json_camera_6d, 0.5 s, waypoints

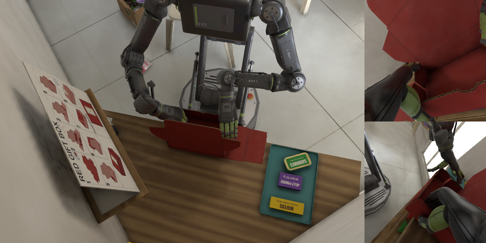R -28 -6 1575, 9 41 91, 99 0 -10, 19, tips 16 32 123, 21 67 125, 4 65 125, -12 71 122, -27 65 109. L 180 31 1539, 9 66 74, 3 -75 66, 96, tips 15 35 107, 21 -129 108, 4 -129 109, -13 -130 105, -30 -123 86. Base. Camera 2315, -9 -40 -91
{"right": {"position": [-0.028, -0.006, 1.575], "rotation": [0.038, -0.911, 0.410, 0.995, -0.005, -0.102], "gripper": 0.019, "thumb": [0.016, 0.032, 0.123], "index": [0.021, 0.067, 0.125], "middle": [0.004, 0.065, 0.125], "ring": [-0.012, 0.071, 0.122], "little": [-0.027, 0.065, 0.109]}, "left": {"position": [0.180, 0.031, 1.539], "rotation": [-0.995, 0.038, 0.089, 0.031, -0.748, 0.662], "gripper": 0.096, "thumb": [0.015, 0.035, 0.107], "index": [0.021, -0.129, 0.108], "middle": [0.004, -0.129, 0.109], "ring": [-0.013, -0.130, 0.105], "little": [-0.030, -0.123, 0.086]}, "base": [0.000, 0.000, 0.000]}

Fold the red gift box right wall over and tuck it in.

{"right": {"position": [-0.028, -0.007, 1.572], "rotation": [0.037, -0.911, 0.410, 0.995, -0.006, -0.102], "gripper": 0.003, "thumb": [0.017, 0.049, 0.117], "index": [0.020, 0.056, 0.122], "middle": [0.004, 0.060, 0.124], "ring": [-0.012, 0.067, 0.121], "little": [-0.028, 0.064, 0.109]}, "left": {"position": [0.180, 0.032, 1.540], "rotation": [-0.995, 0.039, 0.089, 0.029, -0.757, 0.653], "gripper": 0.096, "thumb": [0.015, 0.036, 0.107], "index": [0.021, -0.129, 0.108], "middle": [0.004, -0.125, 0.111], "ring": [-0.013, -0.130, 0.105], "little": [-0.030, -0.124, 0.085]}, "base": [0.000, 0.000, 0.001]}
